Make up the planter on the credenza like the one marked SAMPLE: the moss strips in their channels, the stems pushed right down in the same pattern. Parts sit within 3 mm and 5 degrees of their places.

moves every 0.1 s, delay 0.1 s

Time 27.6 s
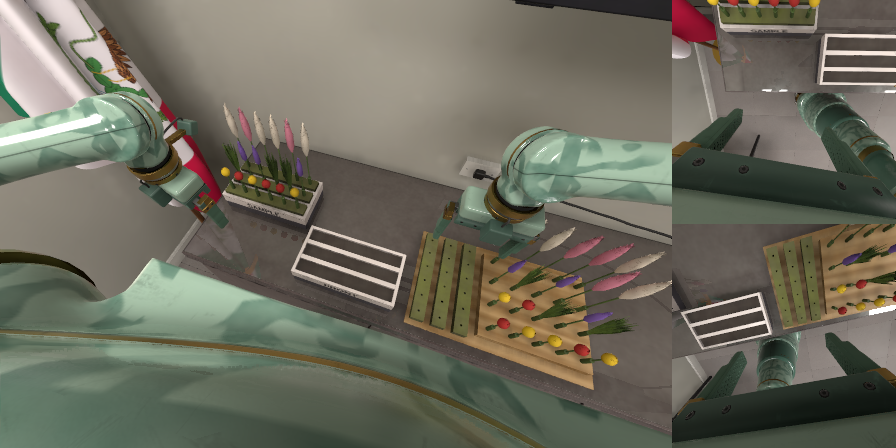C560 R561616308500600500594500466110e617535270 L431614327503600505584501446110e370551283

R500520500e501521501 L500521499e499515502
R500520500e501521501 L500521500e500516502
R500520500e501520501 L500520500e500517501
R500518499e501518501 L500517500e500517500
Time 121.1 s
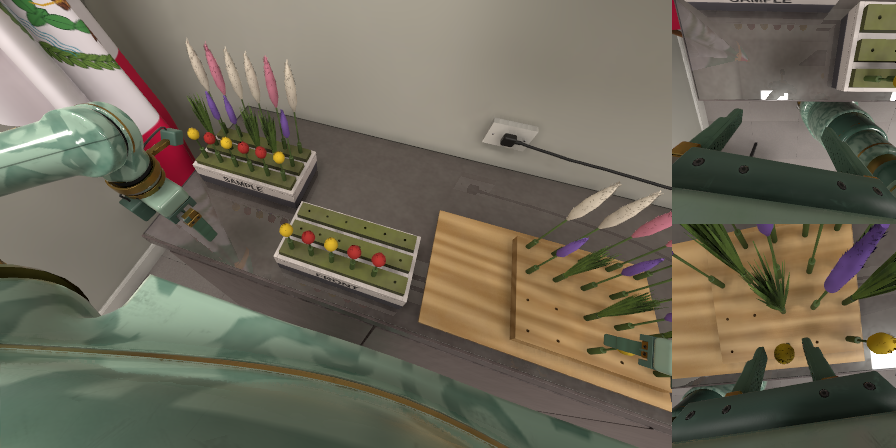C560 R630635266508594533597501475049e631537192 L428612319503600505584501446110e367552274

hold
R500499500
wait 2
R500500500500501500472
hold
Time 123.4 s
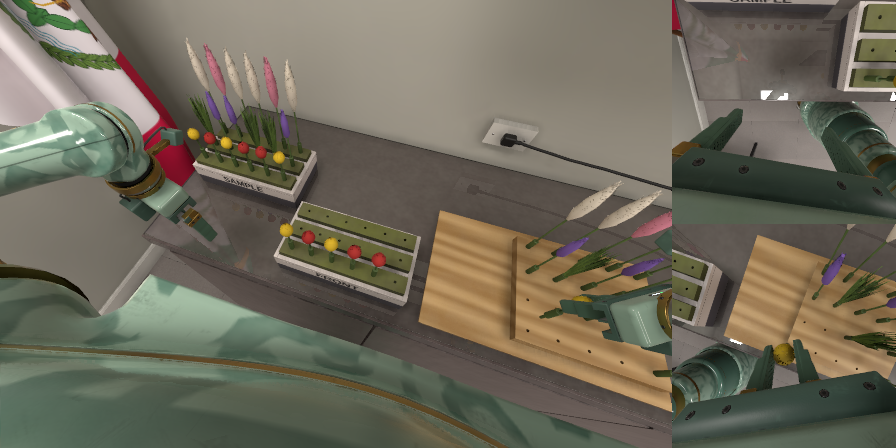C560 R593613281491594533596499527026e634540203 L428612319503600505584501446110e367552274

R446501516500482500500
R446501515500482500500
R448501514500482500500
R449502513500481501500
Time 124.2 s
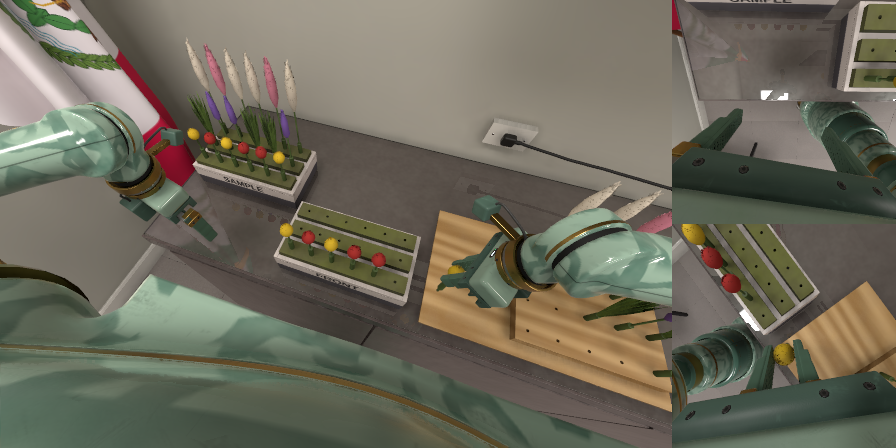C560 R547615293475594523567500574026e626551252 L428612319503600505584501446110e367552274

R462501509501487501500
R475500506501492501500
R488500503500496500500
R497500501500499500500
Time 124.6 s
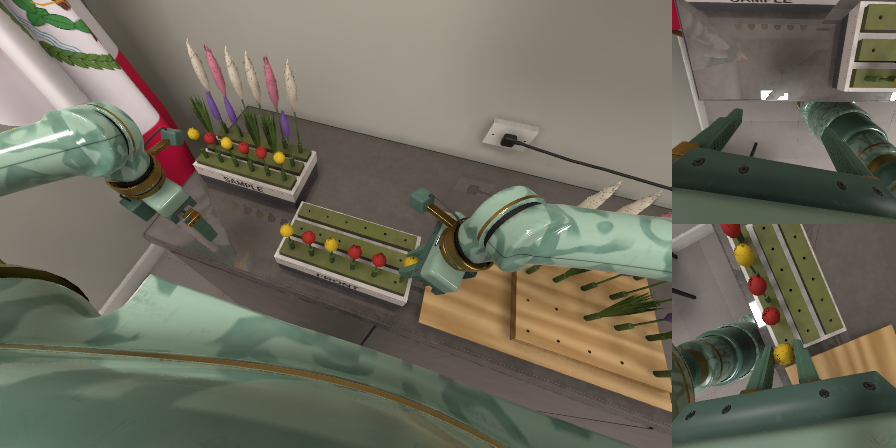C560 R530616297471594517550500586026e615554267 L428613319503600505584501446110e368552274

hold
hold
hold
hold
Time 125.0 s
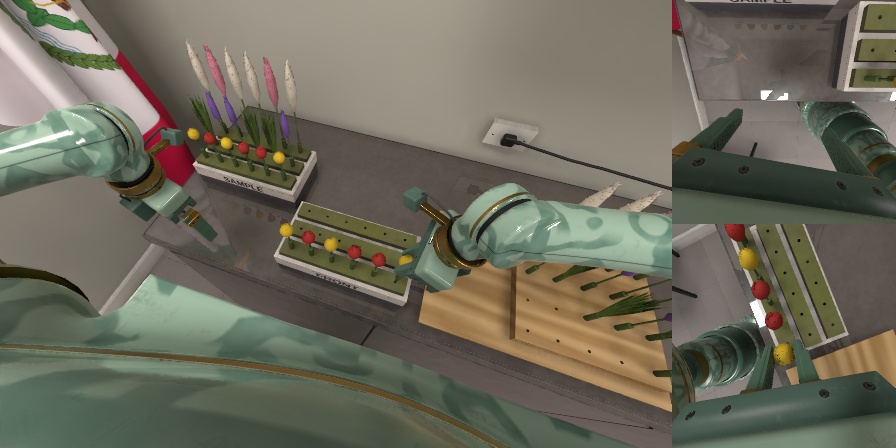C560 R529616298470594517550500587026e614554268 L428613319503600505584501446110e368552274

R500500500
R500502500
R499504500
R499505500
R500505500
R501504500
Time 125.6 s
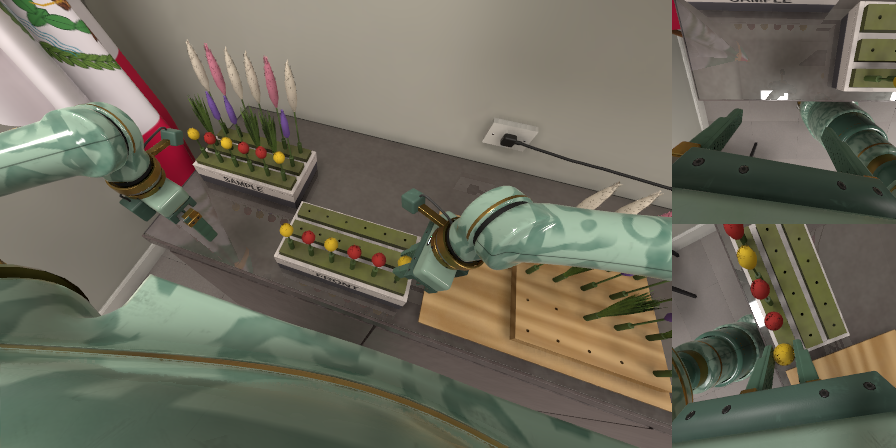C560 R529617298470594517550500587026e614555268 L428613319503600505584501446110e367552274

R501504500
R500505499
R500506499
R500505499
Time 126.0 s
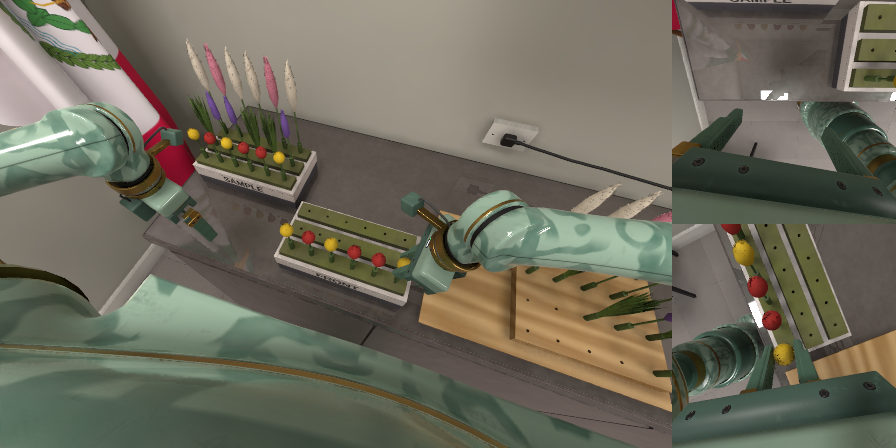C560 R529619298470594517550500587026e614557267 L428613319503600505584501446110e367552274

R500505500
R500505500
R500505500
R500505499
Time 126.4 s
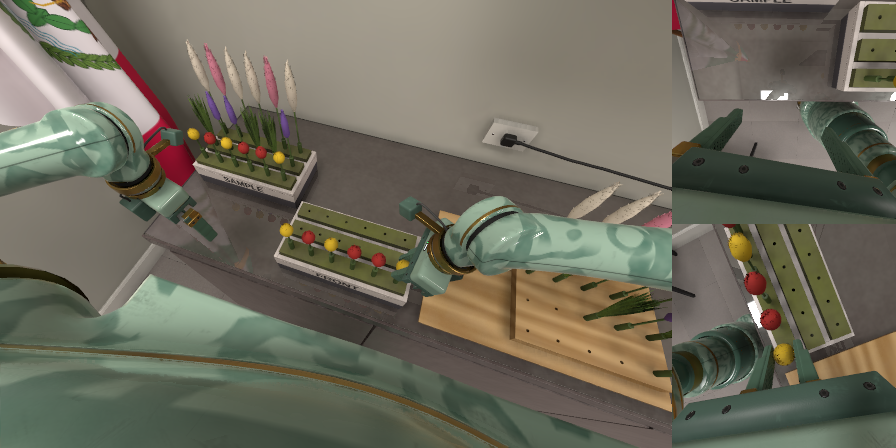C560 R529622298470594517550500587026e613559267 L428613319503600505584501446110e367552274

R500504499
R500500500
R500500500
hold
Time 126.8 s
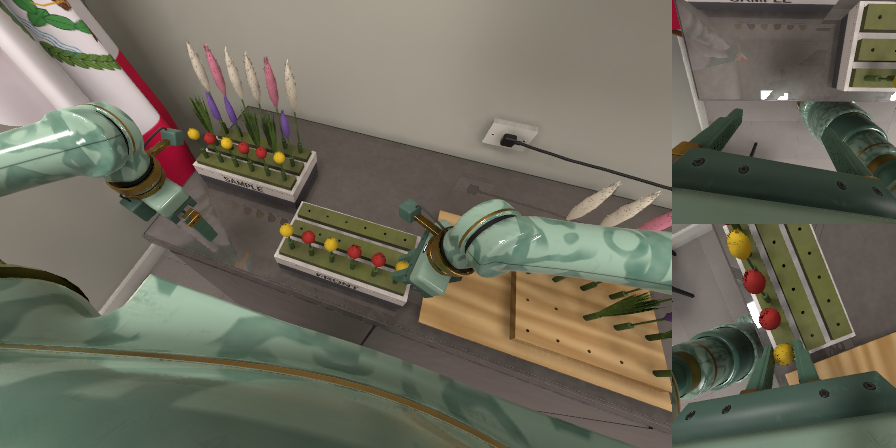C560 R529623298470594517550500587026e613559267 L428613319503600505584501446110e368552274

hold
hold
hold
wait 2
R500500499500500500530
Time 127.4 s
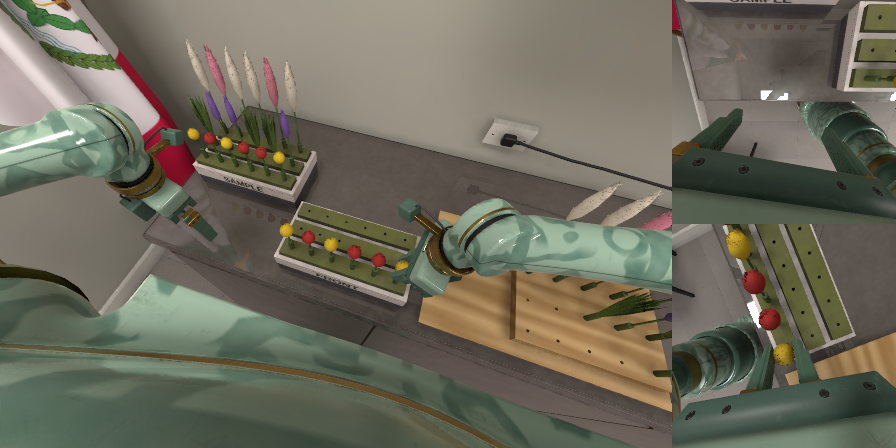C560 R529623298470594517550500587026e613559267 L428613319503600505584501446110e367552274

hold
hold
hold
R502499499
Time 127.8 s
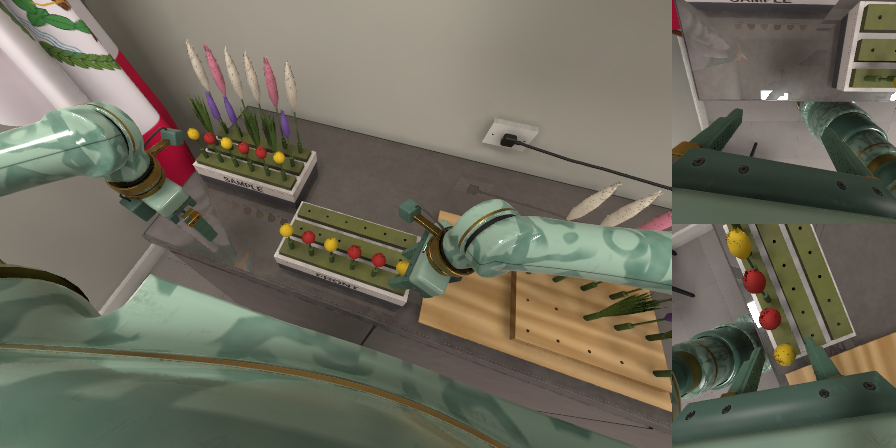C560 R529623298470594517550500587056e613559267 L428613319503600505584501446110e367552274

R509499497500503500500
R517499493500506500500
R528498488500511500500
R538497486500516500500
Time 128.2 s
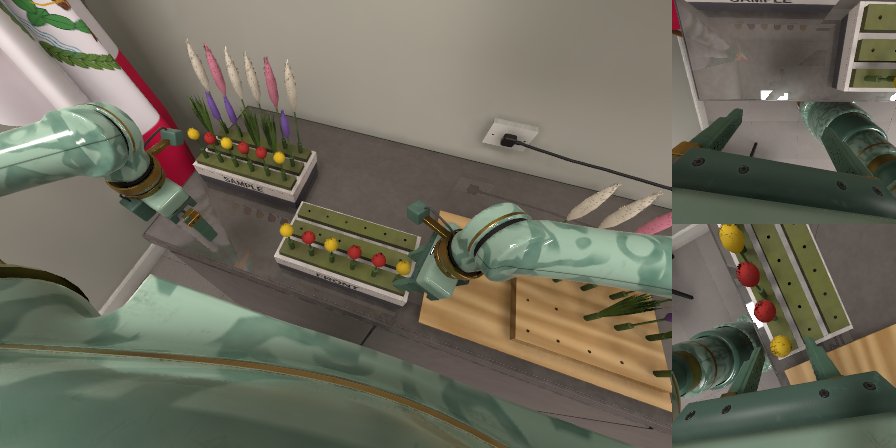C560 R533623296471594518553500585056e616559263 L428613319503600505584501446110e368552274

R543498486500518500500
R544499486500518500500
R545499486500517500500
R547500487500518500500
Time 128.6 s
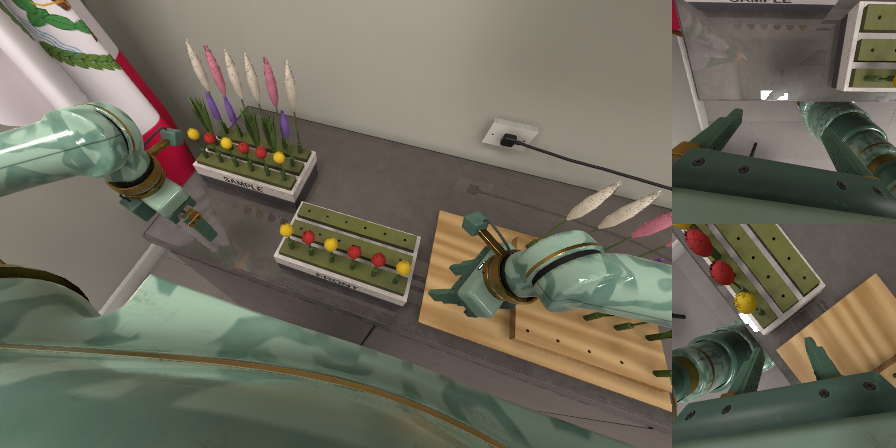C560 R551622290477594525573500568056e627556245 L428613319503600505584500446110e367552274

R550500488500518500500
R551500489500518500500
R552500492500518500500
R551500496500517500500
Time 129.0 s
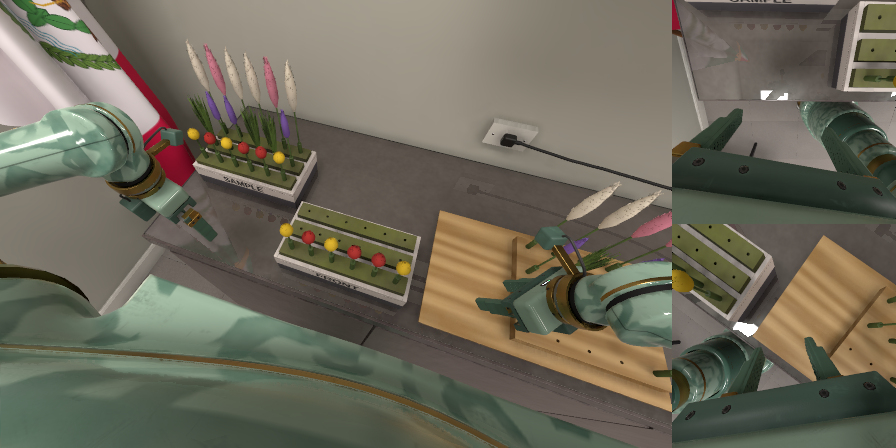C560 R572622285484594531589500545056e634549223 L428613319503600505584500446110e367552274

R550499499500517500500
R546499502500518500500
R543500505500518499500
R540501507500518499500
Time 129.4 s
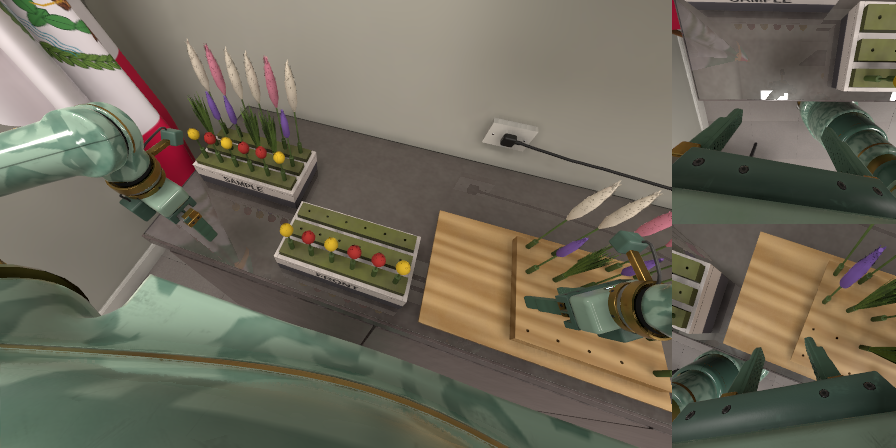C560 R594622285493594534598501520056e634543209 L428613319503600505584501446110e367552274

R539500509500518500500
R537500510500517500500
R536501513500518500500
R535501518500517500500
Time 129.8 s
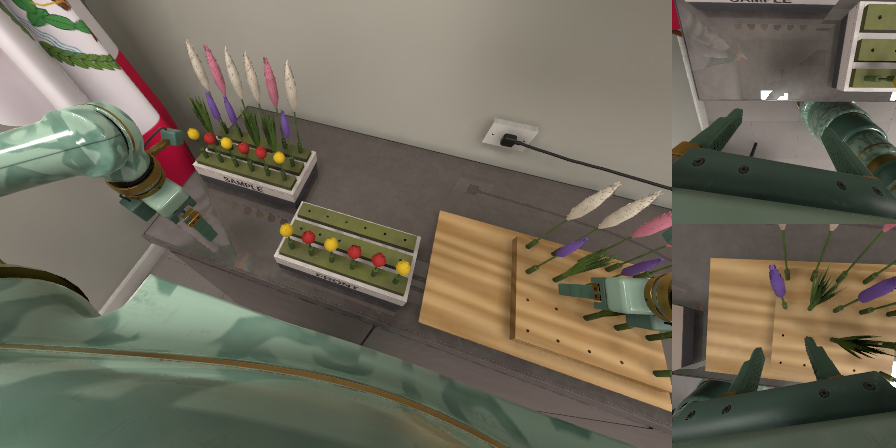C560 R612622288502594534600500493056e634542207 L428612319503600505584501446110e367552274

R532501525500516500500
R527501530500513499500e501505528
R518501527500508499500e501502525
R508500519e500502517
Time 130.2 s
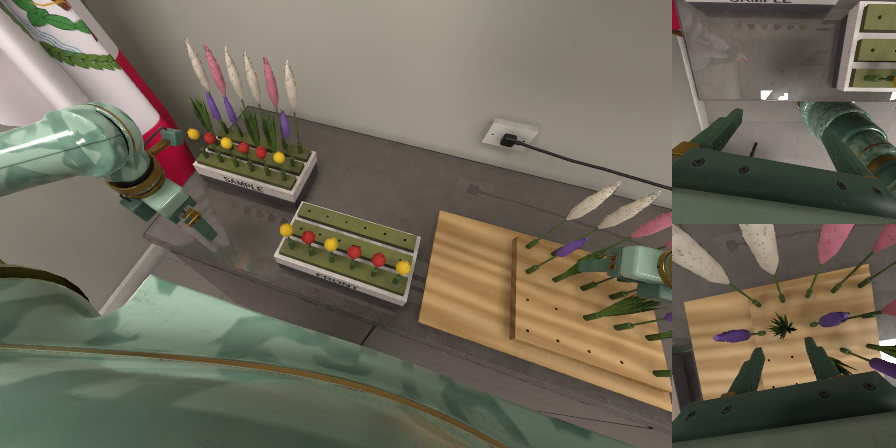C560 R626623299510594532595500469056e634544216 L428613319503600505584501446110e367552274

R502499510
hold
R500500500
hold
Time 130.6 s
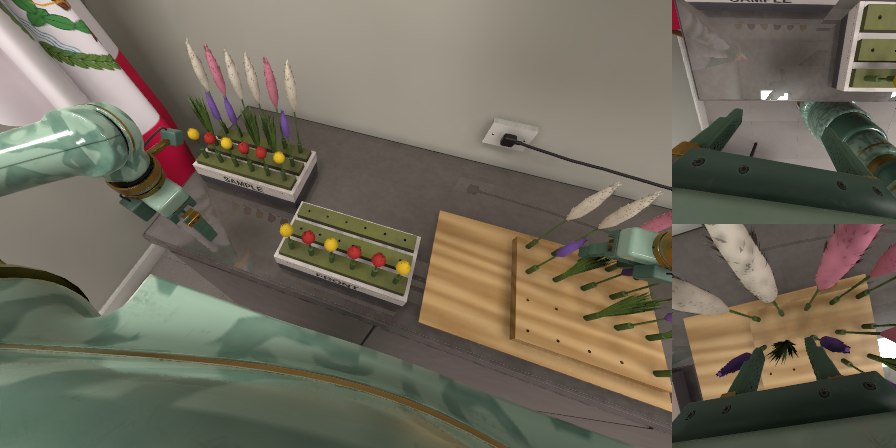C560 R628623304511594532594500467056e634545221 L428612319503600505584501446110e367552274

R500500500500500500473
hold
hold
hold
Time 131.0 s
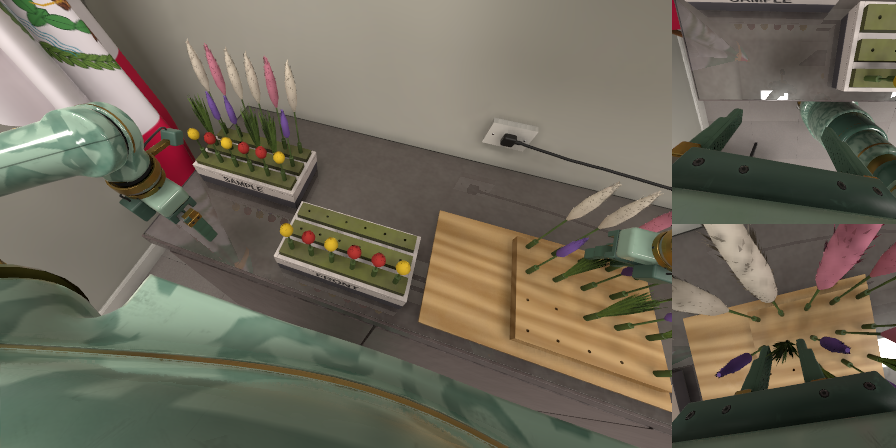C560 R628623304511594532594500467034e634545221 L428612319503600505584501446110e367552274

R500498500
R500490499
R499481499
R499472499
R495467498500499500500
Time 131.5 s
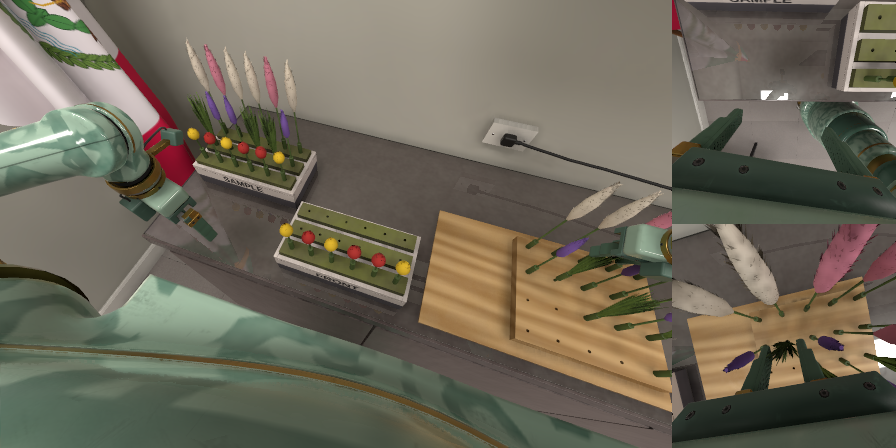C560 R628619304511594532594500467034e635544219 L428612319503600505584501446110e367552274

R483466496500496500500
R470468494500491500500
R459473494500488500500
R452479496499486500500
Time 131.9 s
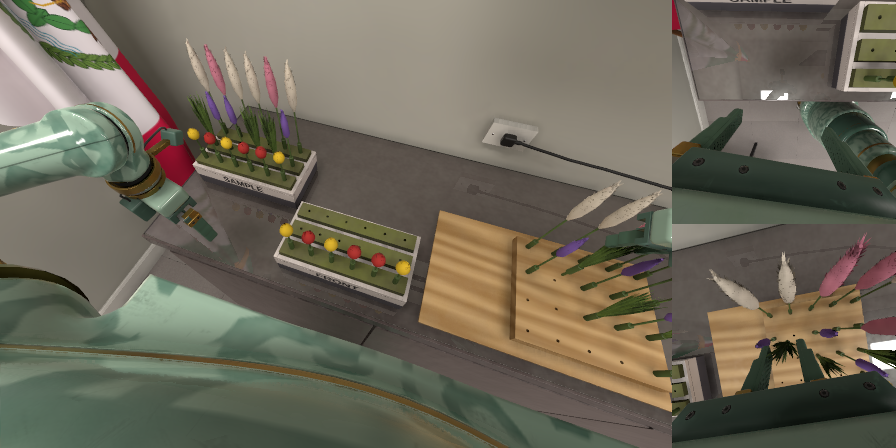C560 R621605303509594533596500474034e635540216 L428612319503600505584501446110e367552274

R448485501499484500500
R447491504500483501500
R445495507500482501500
R445498510500482500500e496500538
